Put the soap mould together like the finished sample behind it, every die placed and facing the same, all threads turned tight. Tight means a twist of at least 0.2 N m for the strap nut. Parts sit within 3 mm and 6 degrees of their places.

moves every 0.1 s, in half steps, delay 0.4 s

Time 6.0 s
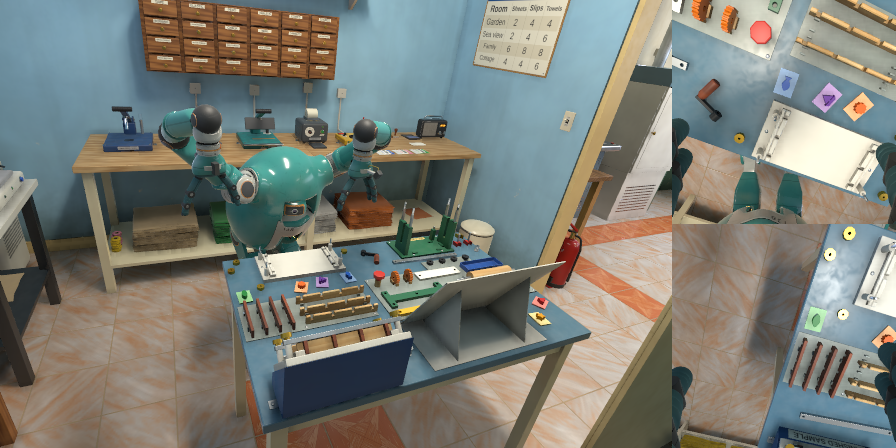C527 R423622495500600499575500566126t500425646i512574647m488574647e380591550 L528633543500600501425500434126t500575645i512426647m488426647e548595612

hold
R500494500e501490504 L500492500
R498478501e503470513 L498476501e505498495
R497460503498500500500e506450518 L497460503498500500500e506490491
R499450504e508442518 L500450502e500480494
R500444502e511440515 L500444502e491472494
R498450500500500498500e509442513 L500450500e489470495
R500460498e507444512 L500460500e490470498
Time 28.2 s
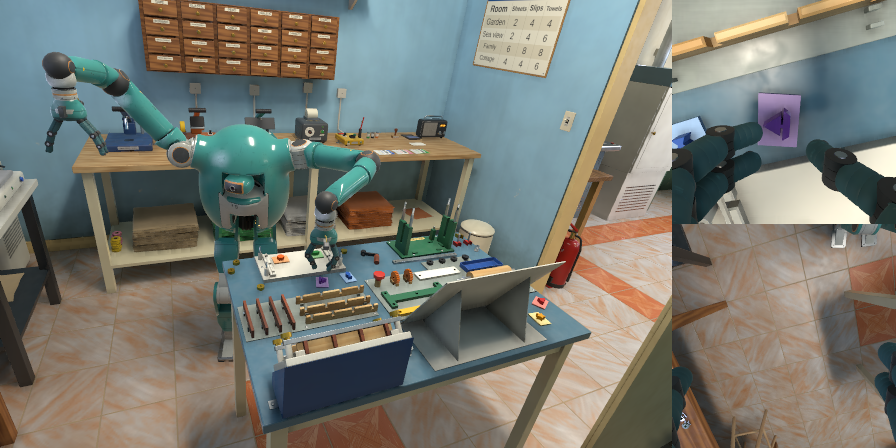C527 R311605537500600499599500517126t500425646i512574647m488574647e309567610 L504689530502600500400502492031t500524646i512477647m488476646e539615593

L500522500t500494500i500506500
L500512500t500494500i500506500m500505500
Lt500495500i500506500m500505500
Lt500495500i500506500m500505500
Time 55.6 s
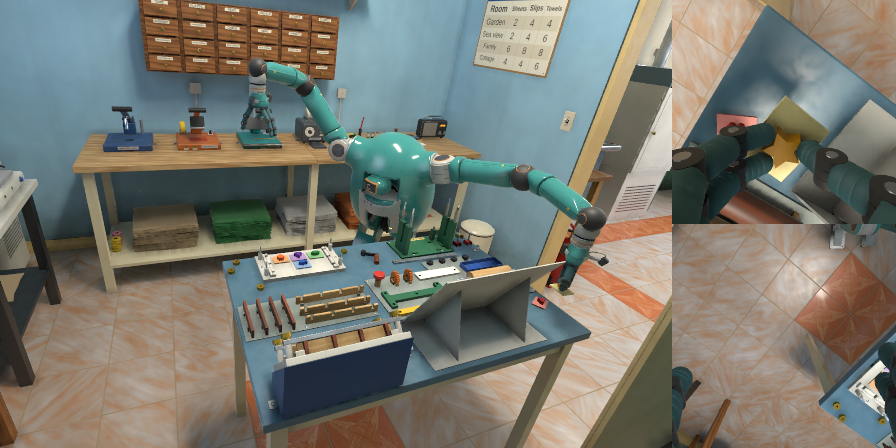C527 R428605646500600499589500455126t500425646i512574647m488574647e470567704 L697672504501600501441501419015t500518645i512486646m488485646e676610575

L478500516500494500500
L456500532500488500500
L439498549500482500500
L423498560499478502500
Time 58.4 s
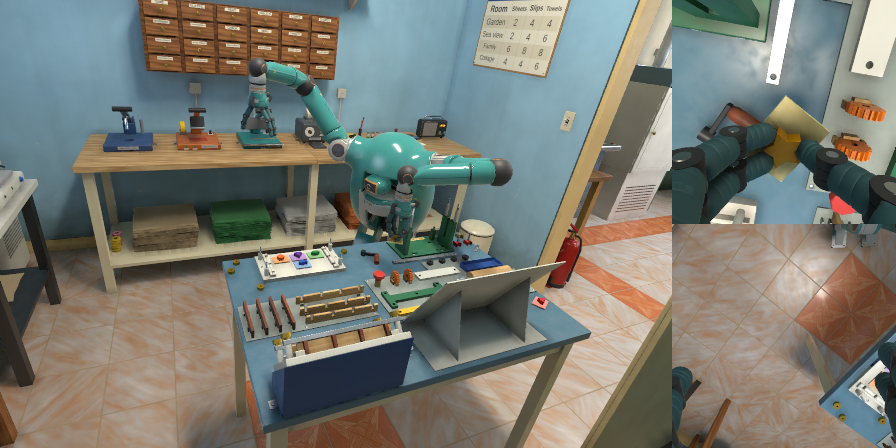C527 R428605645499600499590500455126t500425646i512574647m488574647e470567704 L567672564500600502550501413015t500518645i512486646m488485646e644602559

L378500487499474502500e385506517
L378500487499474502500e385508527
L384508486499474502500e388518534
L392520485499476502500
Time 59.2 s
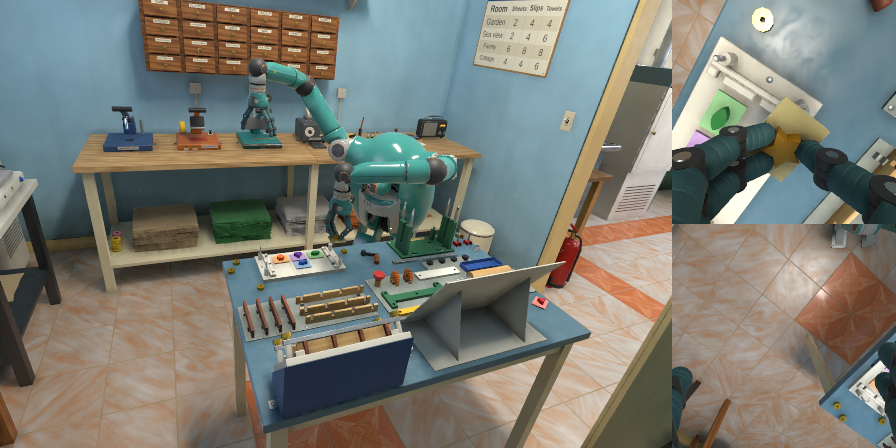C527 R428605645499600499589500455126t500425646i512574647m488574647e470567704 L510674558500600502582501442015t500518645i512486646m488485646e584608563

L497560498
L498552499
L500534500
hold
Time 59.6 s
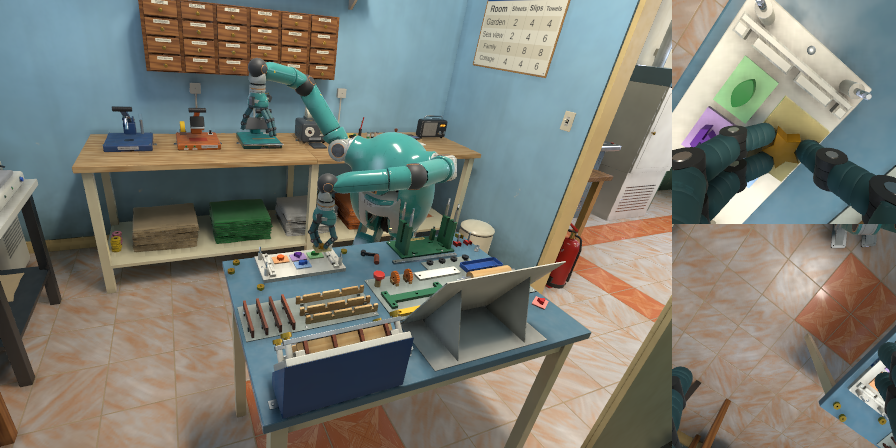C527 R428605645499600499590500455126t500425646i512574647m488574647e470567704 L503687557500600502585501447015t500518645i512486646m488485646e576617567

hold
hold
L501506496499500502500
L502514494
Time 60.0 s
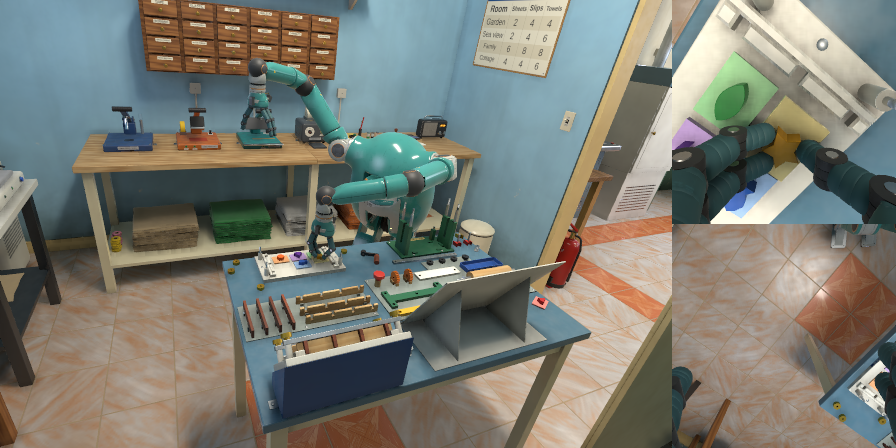C527 R428605645499600499589500455126t500425646i512574647m488574647e470567704 L503694557500600502585501447015t500518645i512486646m488485646e575621567

L501516496
L501510498502500501500
L500508500
L500508500
hold
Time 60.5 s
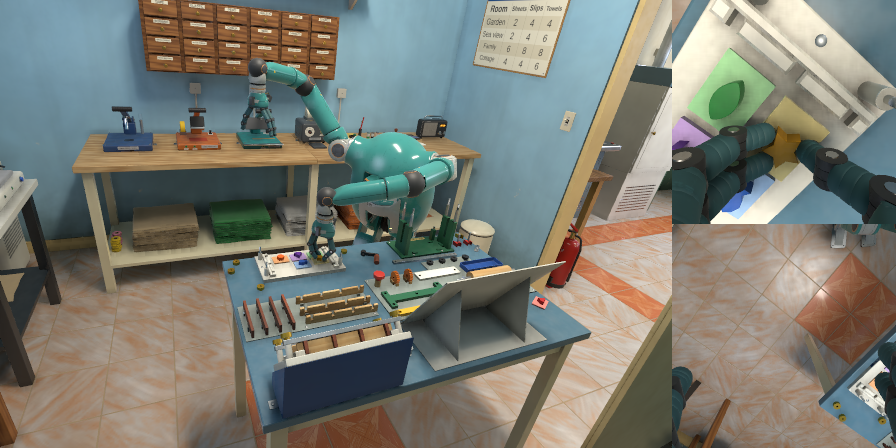C527 R428605645499600499590500455126t500425646i512574647m488574647e470567704 L503696556499600501585502447015t500518645i512486646m488485646e576622566

hold
hold
L500500500t500491497i500507498m500507498
Lt500497499i500503499m500503499
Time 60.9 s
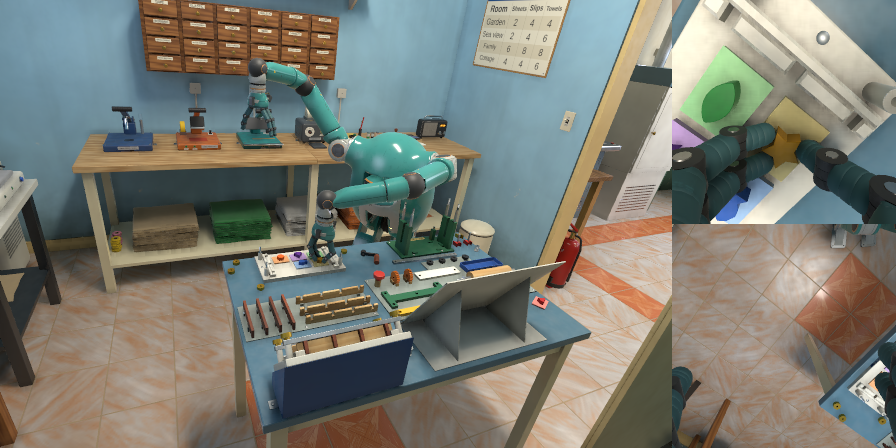C527 R428605645499600499590500455126t500425646i512574647m488574647e470567704 L503698556498600502585502447015t500518645i512486646m488485646e576623566

Lt500501500i500499500m500499500
Lt500502500i500498500m500498500
Lt500502500i500498500m500498500
hold
Lt500503500i500496500m500496500
L500496500t500507500i500491500m500492500
L500488500t500506500
L500468500
L503450500t500500501i500501500m500501500
L517430498t500496499i500505499m500504499
L539420494t500498500i500504500m500503500
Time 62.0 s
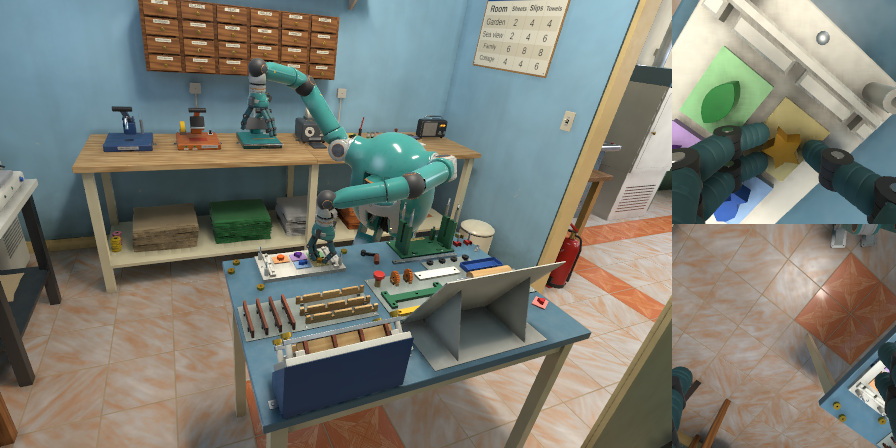C527 R428605645499600499589500455126t500425646i512574647m488574647e470567704 L503697556498600502585502447029t500524645i512478647m488478647e576623566

L576446489500502500500t500497499i500503499m500502499
L609482481t500493499i500505499m500505499
L624500477t500499500i500501500m500501500
L625500479501502498500t500496499i500504499m500504499
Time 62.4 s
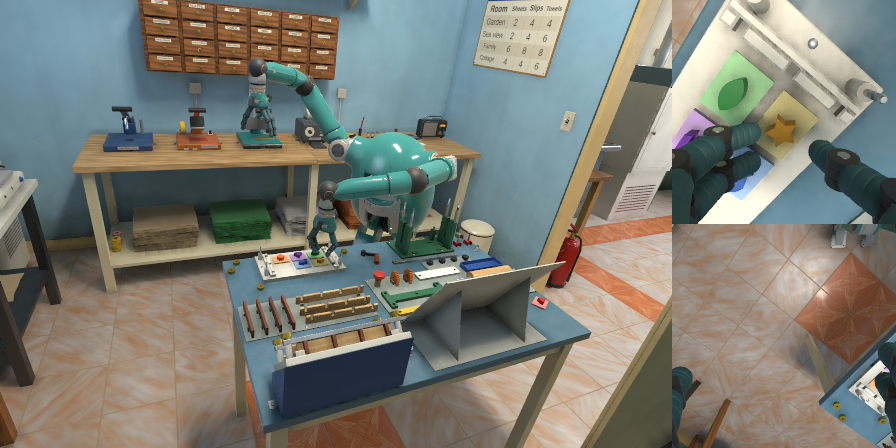C527 R428605645499600499589500455126t500425646i512574647m488574647e470567704 L504687555498600501585502447032t500526645i512477647m488477646e578617565

L624500480t500502501i500497501m500498501
L625502479501502498500t500502501e620486492
L625502479500502500500i500497501e620486502
L624500480500504500500e616490511
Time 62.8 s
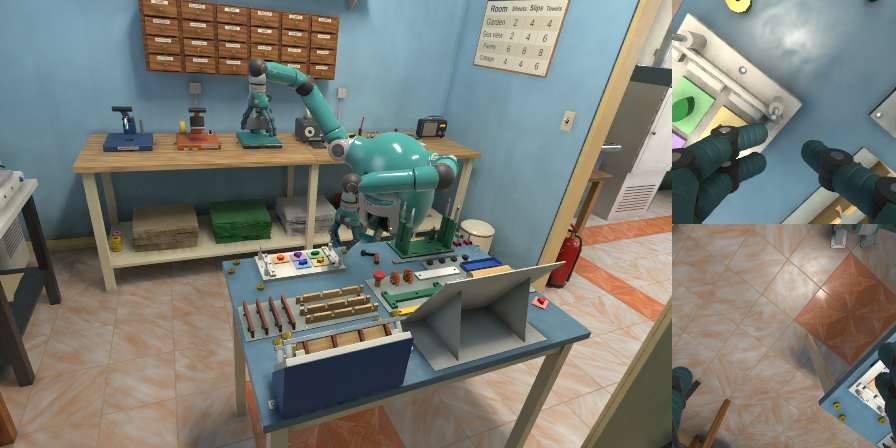C527 R428605645500600499590500455126t500425646i512574647m488574647e470567704 L526680552498600501584502446022t500520644i512481646m488481646e600609556

L625500479
L625498479
L625502479501502498500
L624500477
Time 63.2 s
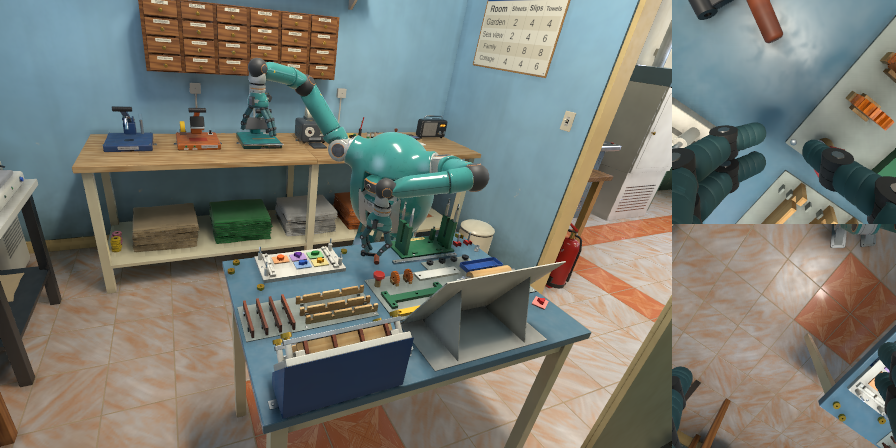C527 R428605645500600499589500455126t500425646i512574647m488574647e470567704 L553680547498600501583503445026t500522645i512479647m488479646e627606554

L625500479500502497500
L624500480
L624500480498502499500
L625500479500502500500
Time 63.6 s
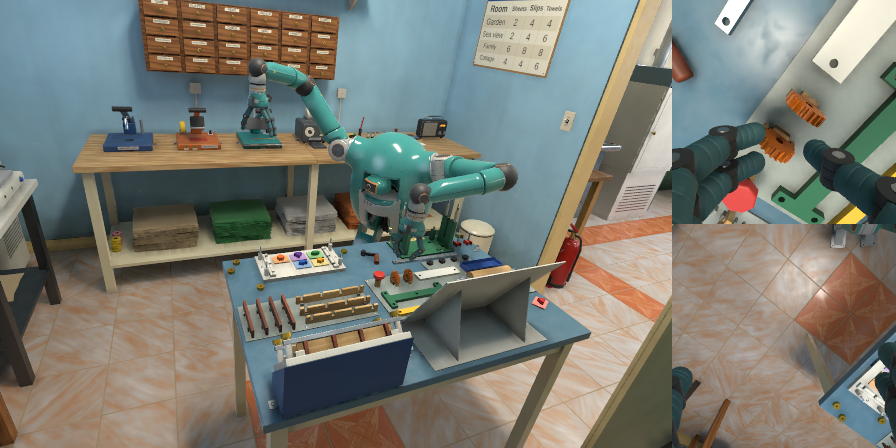C527 R428605645500600499590500455126t500425646i512574647m488574647e470567704 L581680543498600501582503443026t500522645i512479647m488479646e653606561

L625500479501502498500
L625500479500502497500
L624500480
L625500479500502500500
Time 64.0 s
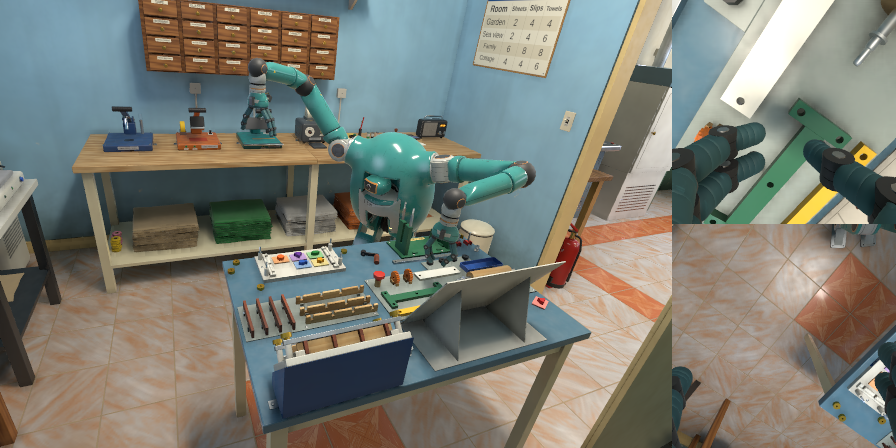C527 R428605645500600499589500455126t500425646i512574647m488574647e470567704 L609680539498600501582502442026t500522645i512479647m488479646e674606574

L625500479500504500500
L624500480e525502541
L625500479500502497500
L624500477
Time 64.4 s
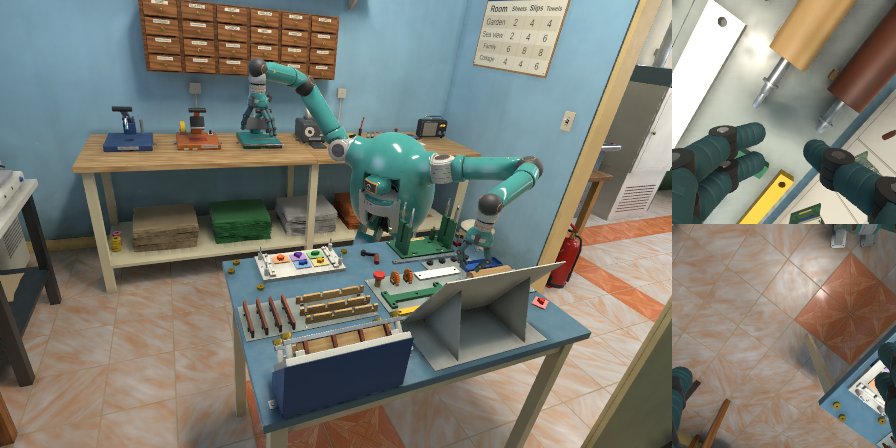C527 R428605645499600499589500455126t500425646i512574647m488574647e470567704 L640680534498600501581502441026t500522645i512479647m488479646e688605591

L624500480500502497500
L624502480
L616510481498502499500
L600522482498504499500
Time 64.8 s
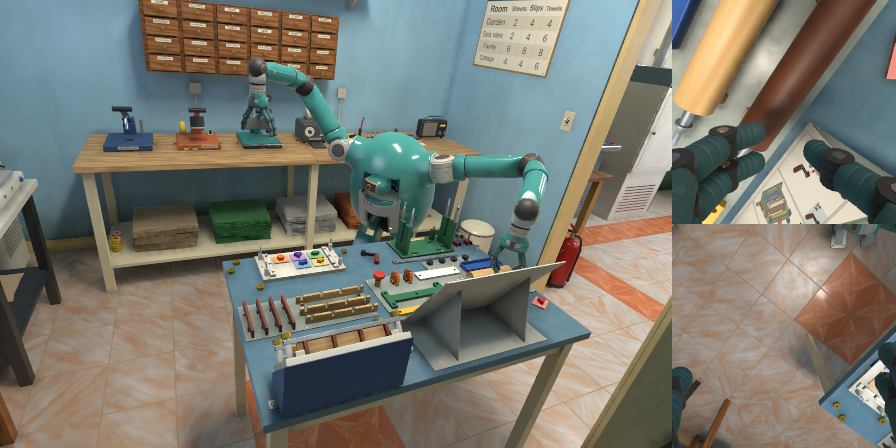C527 R428605645499600499590500455126t500425646i512574647m488574647e470567704 L664680530498600501580502440026t500523645i512479647m488479646e691605597

L563536489
L525544496
L506530499
hold
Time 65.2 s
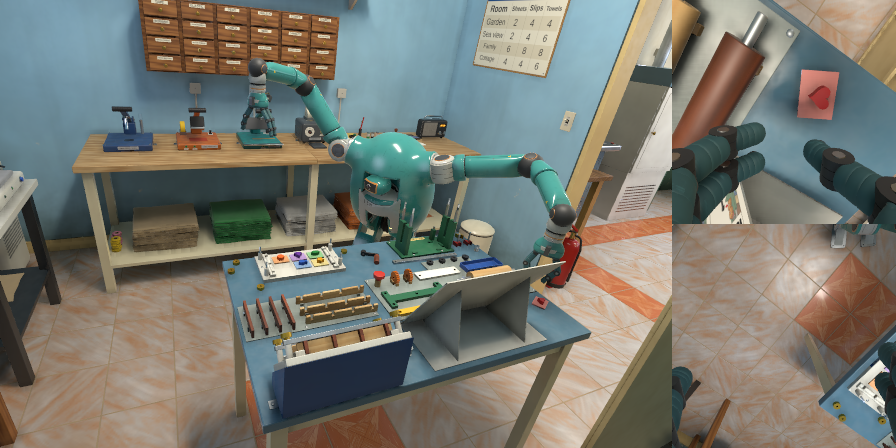C527 R428605645499600499590500455126t500425646i512574647m488574647e470567704 L691681525498600501579502439026t500523645i512479647m488479646e691605597

L500500500
hold
L500502500
L498520499
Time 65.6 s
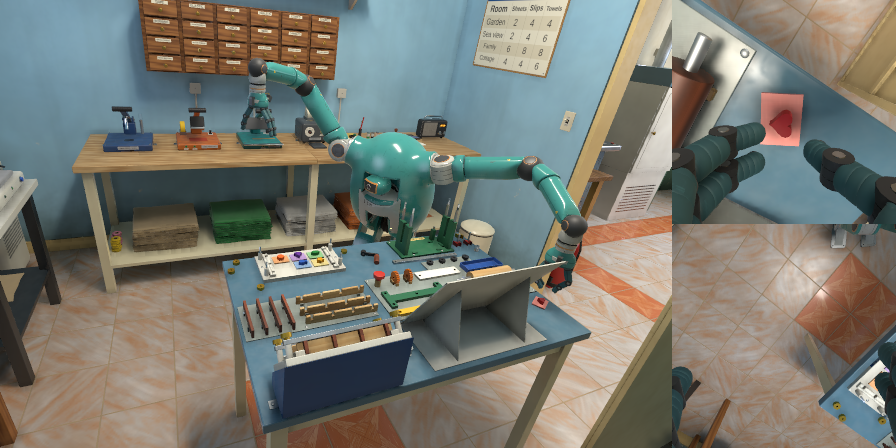C527 R428605645499600499590500455126t500425646i512574647m488574647e470567704 L700688524498600501578502438026t500523645i512479647m488479646e690606593

L498540499
L501548498
L500546497t500496500i500504500m500504500
L500536500t500495500i500505500m500505500
L500524500i500505500
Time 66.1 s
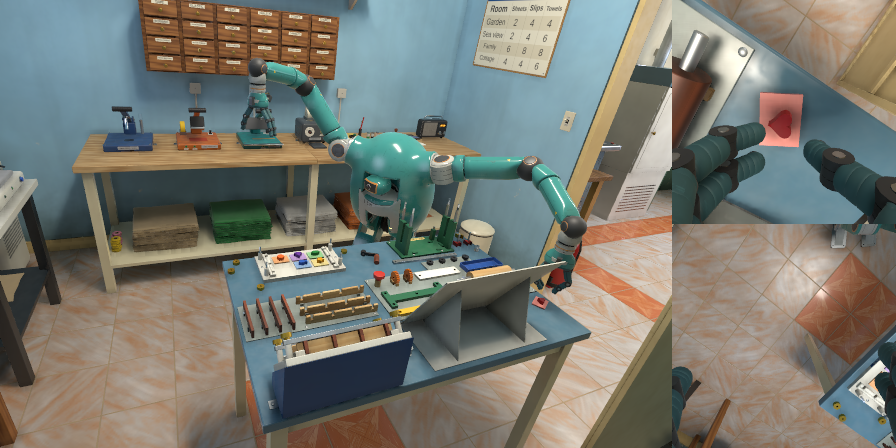C527 R428605645499600499590500455126t500425646i512574647m488574647e470567704 L700690524499600501578501438026t500523645i512479647m488479646e690607593

Lt500495500i500505500m500505500
L500502500t500495500i500505500m500505500
Lt500495500i500505500m500505500
Lt500495500i500505500m500505500
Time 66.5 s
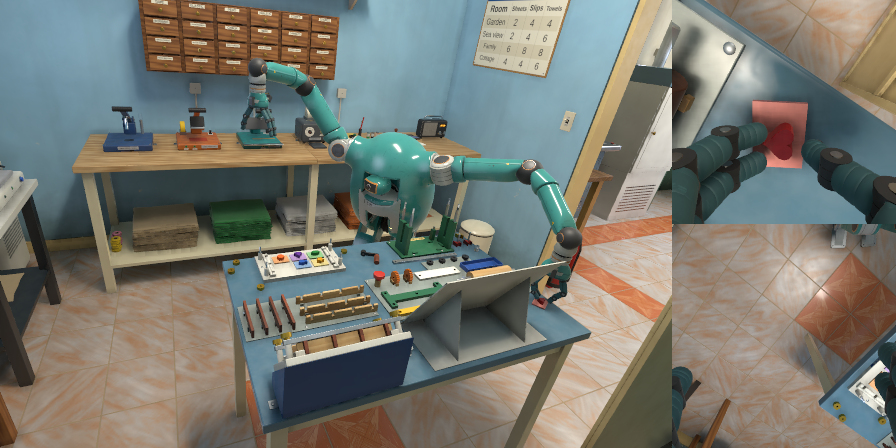C527 R428605645499600499589500455126t500425646i512574647m488574647e470567704 L700700524499600501578502438020t500519645i512482647m488482647e688609588

Lt500499500i500501500m500501500
Lt500494497i500504498m500504498
Lt500490495i500508496m500508496
Lt500487494i500510496m500510496
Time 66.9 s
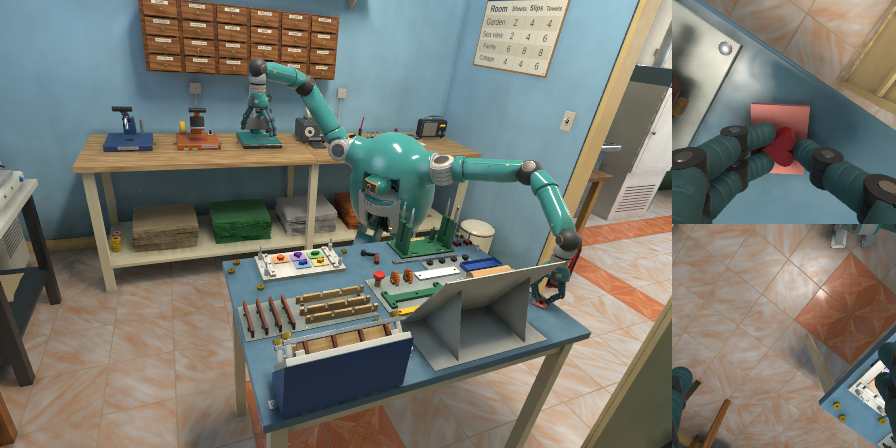C527 R428605645499600499590500455126t500425646i512574647m488574647e470567704 L700701524499600501578501438011t500515646i512487647m488486647e688609588

hold
Lm500510496
L500496500
L500478500
L500454500
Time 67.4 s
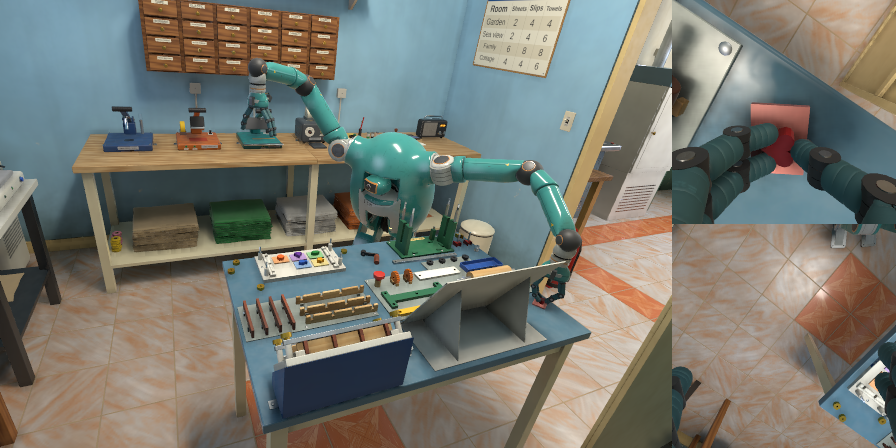C527 R428605645499600499590500455126t500425646i512574647m488574647e470567704 L700701524499600501578501438009t500513645i512488646m488487646e688609588

L497424500
L488402503502500501500
L453412510502504501500e518492536
L414440518500510500500
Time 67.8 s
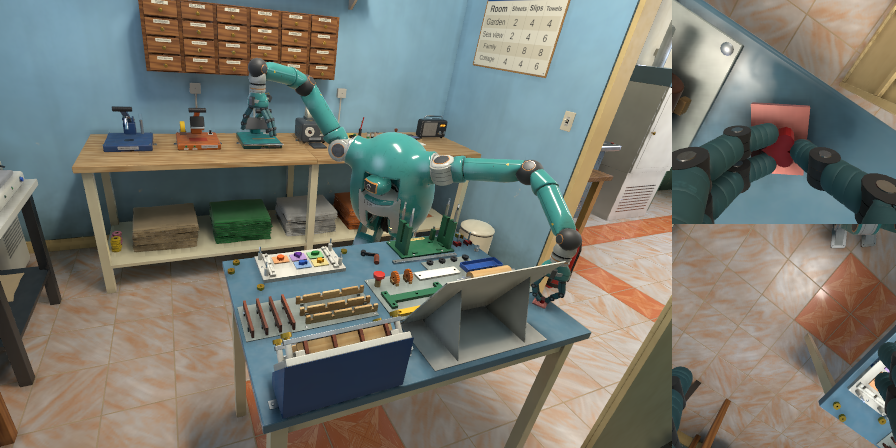C527 R428605645499600499589500455126t500425646i512574647m488574647e470567704 L700698524499600501578501438008t500513645i512488646m488488646e689608591

L386468523500514500500
L379490525501514498500
L377500525503514500500
L377502525502514501500
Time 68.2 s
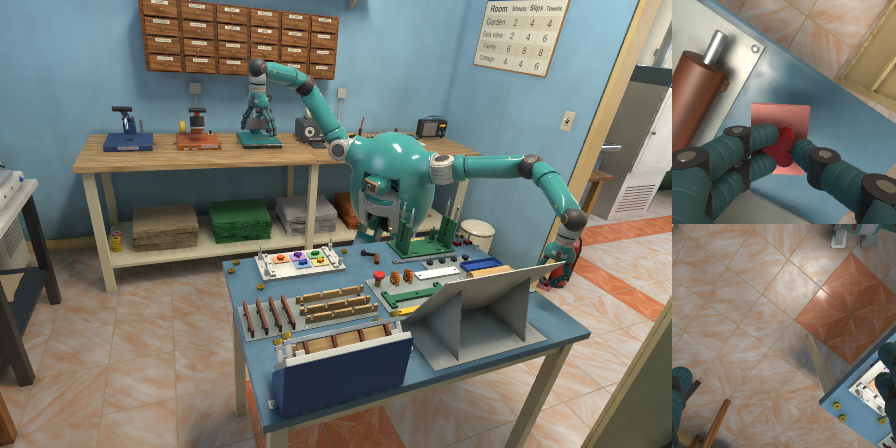C527 R428605645499600499589500455126t500425646i512574647m488574647e470567704 L696681525498600501578502437008t500513645i512488646m488488646e691605596

L374500526500514503500
L374500526502514501500
L377500525502514501500
L377500525502516501500
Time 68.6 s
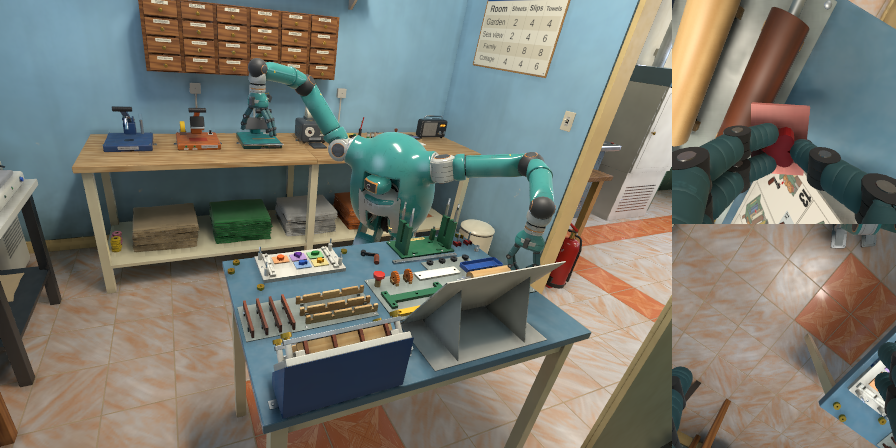C527 R428605645499600500589500455126t500425646i512574647m488574647e470567704 L670677530500600501570501429008t500513645i512488646m488488646e692605599

L377500525500516500500
L374500526500514500500
L374500526500514503500e440496436
L377500525500514503500e433496436
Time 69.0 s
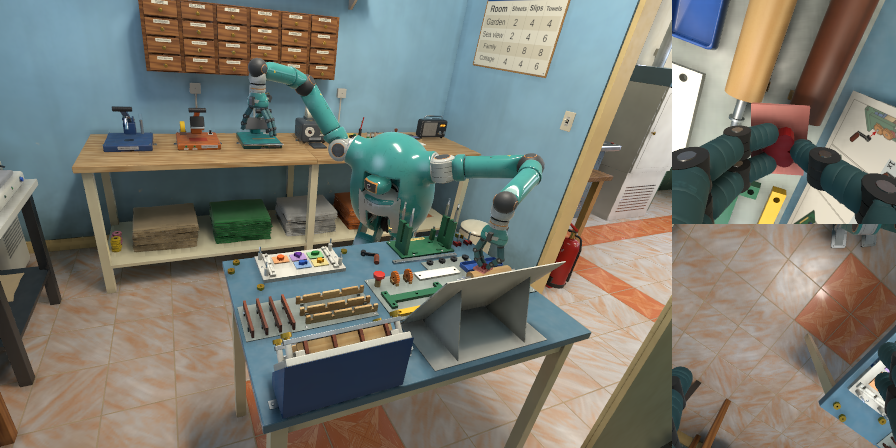C527 R428605645499600499589500455126t500425646i512574647m488574647e470567704 L642677535500600501562501422008t500513645i512488646m488488646e688604592

L377498525500514500500e422496434
L377502528502514501500
L377500525502514501500
L383498523500514500500
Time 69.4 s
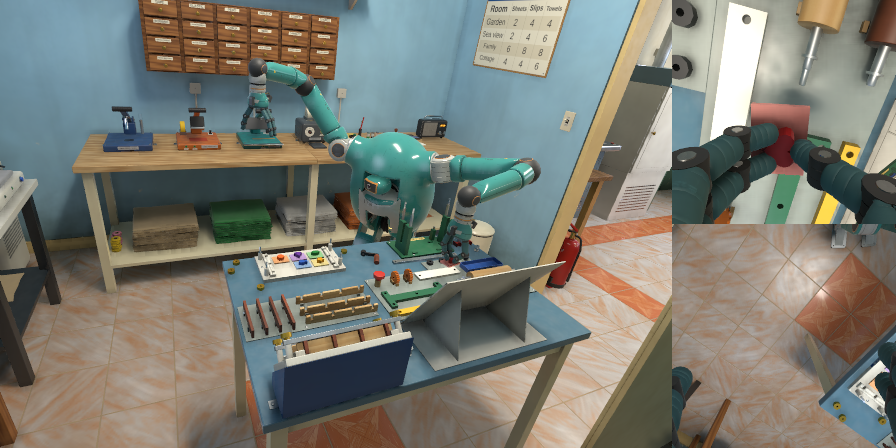C527 R428605645499600500590500455126t500425646i512574647m488574647e470567704 L611677542500600501552501414008t500513645i512488646m488488646e673604574

L408500519500512500500
L439500515
L471500506500502503500
L493500502
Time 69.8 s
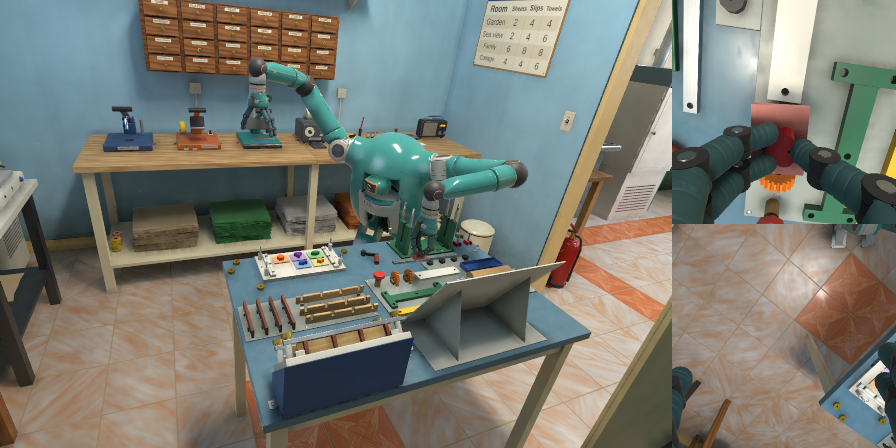C527 R428605645499600499589500455126t500425646i512574647m488574647e470567704 L584677547501600502542501409008t500513645i512488646m488488646e652605561

hold
hold
hold
B501498500
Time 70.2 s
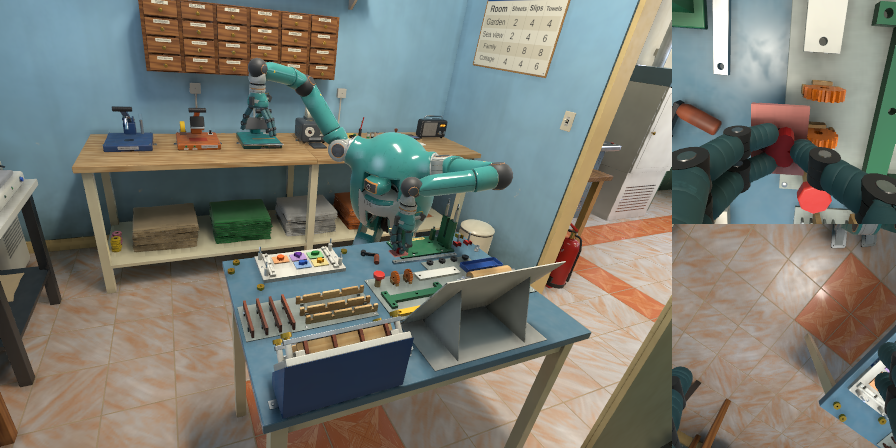C527 R428605645499600499590500455126t500425646i512574647m488574647e470567704 L573677550501600502538501408008t500513645i512488646m488488646e645605558

B503495500
B505491500
B508487500
B510484500
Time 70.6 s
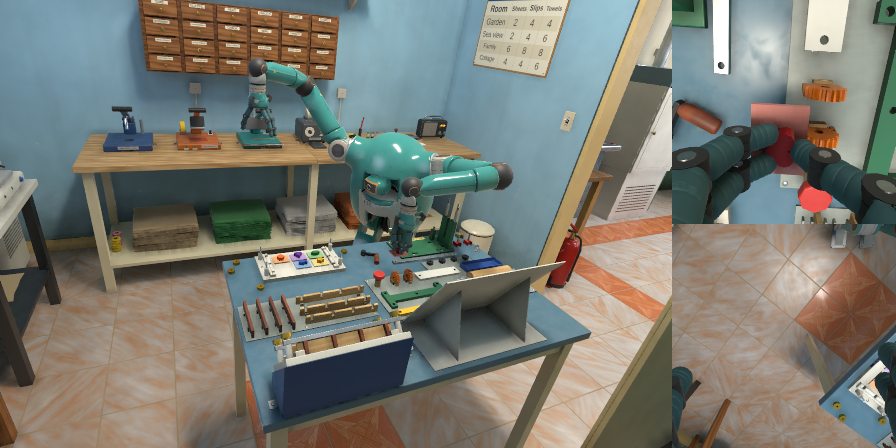C527 R428605645499600499589500455126t500425646i512574647m488574647e470567704 L573677550500600502538502408008t500513645i512488646m488488646e646605558

B512481500
L498500499 B513478500
B515475500
B516472500
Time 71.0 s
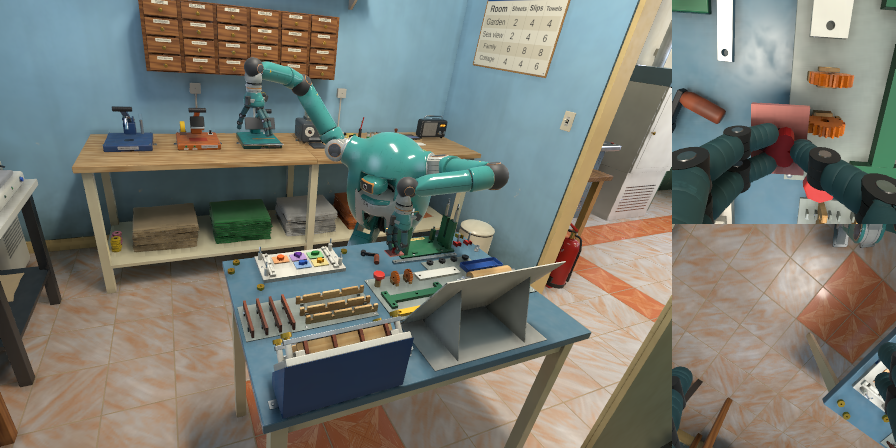C527 R422605645499600499589500455126t500425646i512574647m488574647e463567704 L567677549500600502538502408008t500513645i512488646m488488646e639605558

B518469500
B519467500
B520466501
B521465501
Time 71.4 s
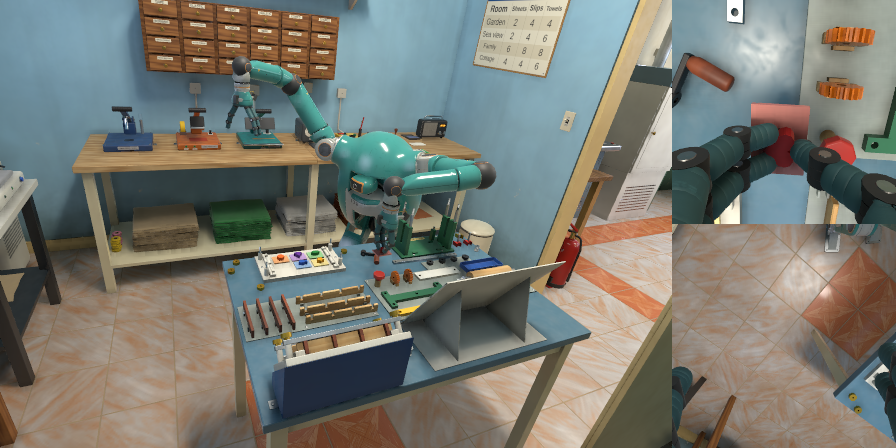C527 R409605644499600499589500455126t500425646i512574647m488574647e451567703 L554677548500600502538502408008t500513645i512488646m488488646e626605557

B522464500
B523462500
B523462500
B523462500
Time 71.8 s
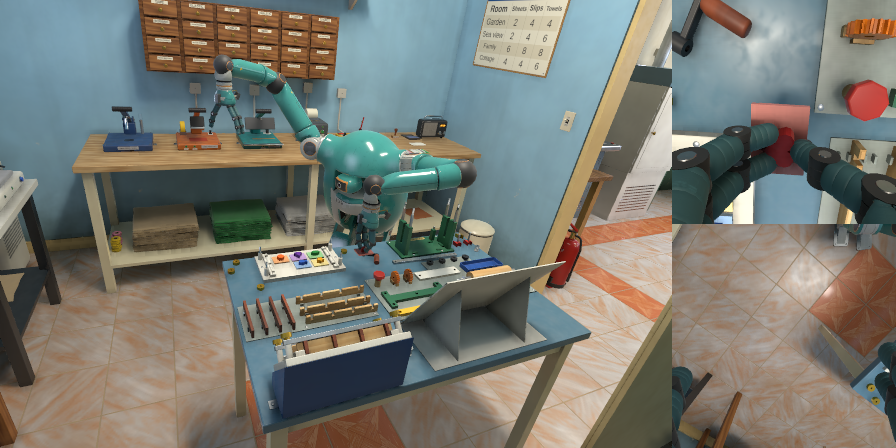C527 R392605642499600499590500456126t500425646i512574647m488574647e433567701 L537677547500600502538502408008t500513645i512488646m488488646e609605555

B522462500
B522463500
B521464500
B521465500
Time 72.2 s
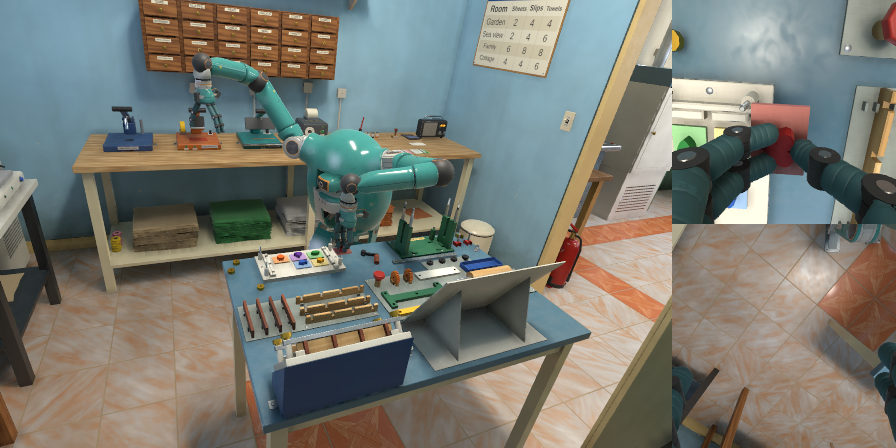C527 R374605641499600499590500456126t500425646i512574647m488574647e419567700 L519677546500600502538502408008t500513645i512488646m488488646e595605554

B520467500
B519469500
B517471501
B515474501
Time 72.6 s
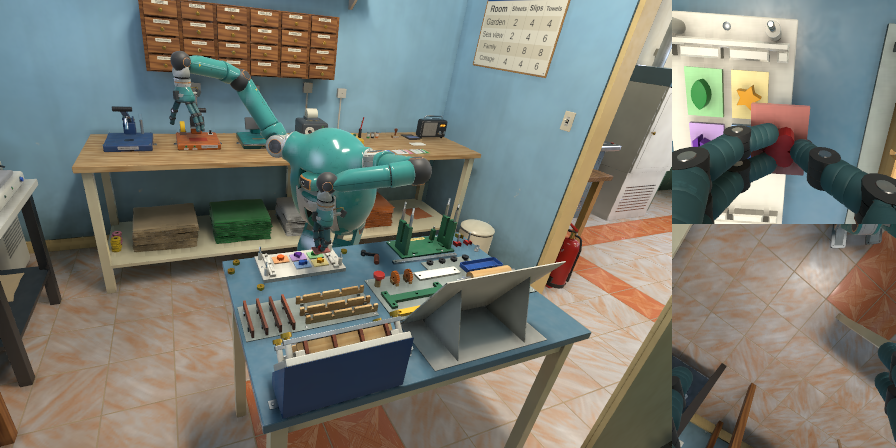C527 R353605639499600499590500456126t500425646i512574647m488574647e395567698 L498677544500600502538502408008t500513645i512488646m488488646e571605552

B514477500
B512479500
B510482500
B509486500
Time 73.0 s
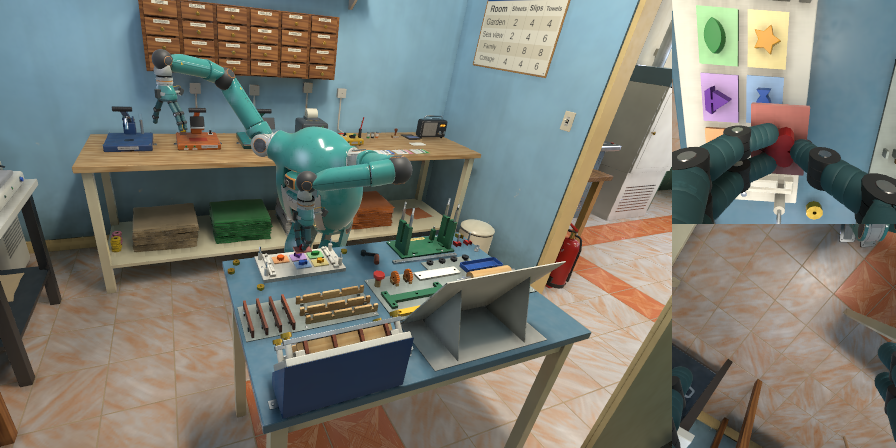C527 R338605638500600499590500456126t500425646i512574647m488574647e380567697 L483677543500600502538502408008t500513645i512488646m488488646e556605551

B507490500
Li500510496 B504493500
hold
hold
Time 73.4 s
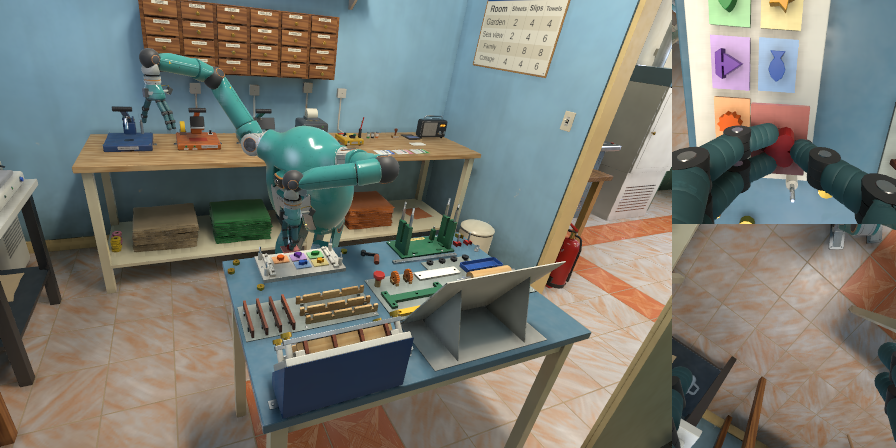C527 R330605637500600499590500456126t500425646i512574647m488574647e372567697 L475677542500600502538502408008t500513645i512488646m488488646e548605551

hold
hold
hold
hold
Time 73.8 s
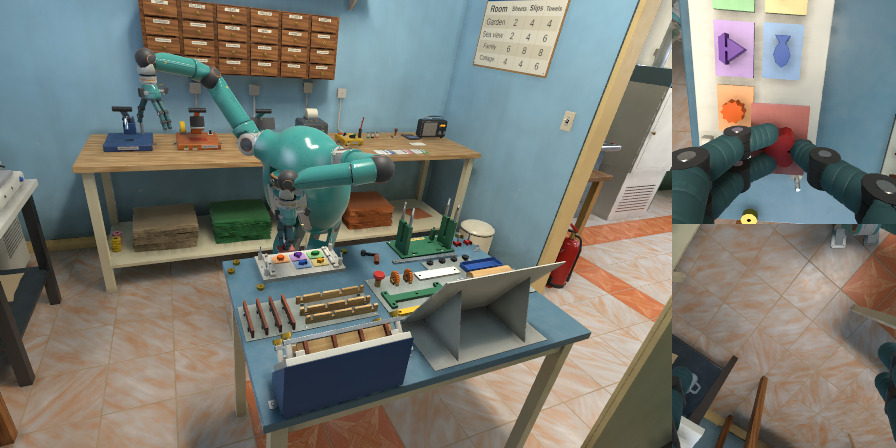C527 R327605637500600499590500456126t500425646i512574647m488574647e368567696 L472677542500600502538502408008t500513645i512488646m488488646e545605550

hold
hold
hold
L500522500
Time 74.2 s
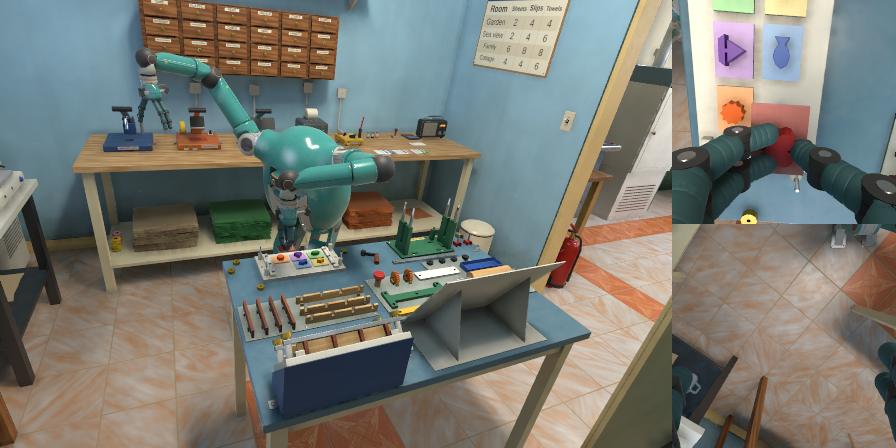C527 R327605637499600499590500456126t500425646i512574647m488574647e369567696 L472677542500600502538502408008t500513645i512488646m488488646e545605550

L497544500
L497558500
L498560499500502500500
L498556499
L497544500
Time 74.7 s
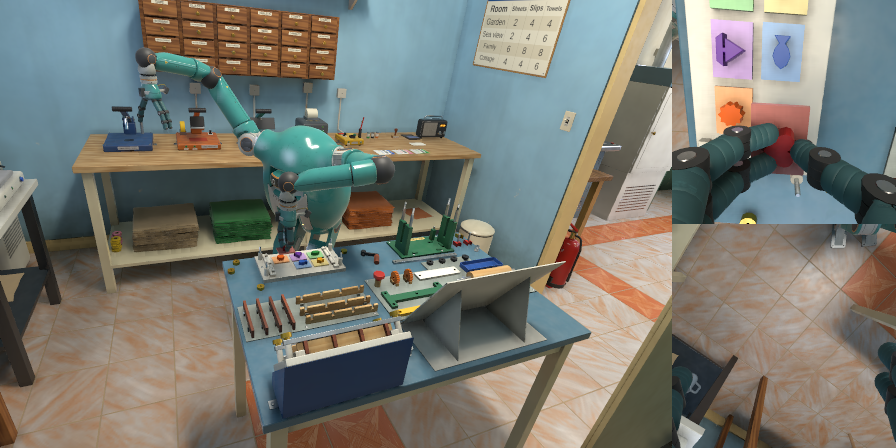C527 R327605637499600499590500456126t500425646i512574647m488574647e369567696 L472681542500600502538502408008t500513645i512488646m488488646e545606550

L499524502
L500508500
hold
hold
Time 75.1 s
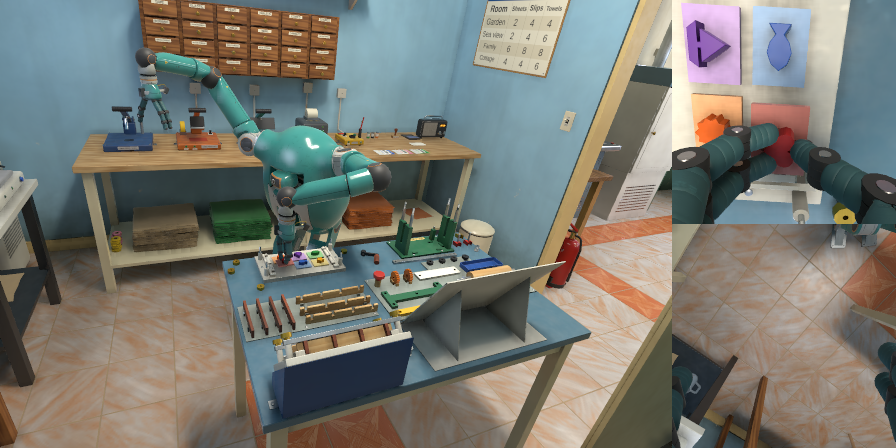C527 R327605637499600499590500456126t500425646i512574647m488574647e369567696 L471694542500600502538502407008t500513645i512488646m488488646e542613548

L502504501
L500508503502502501500
L502508501
L500508500
L500510500
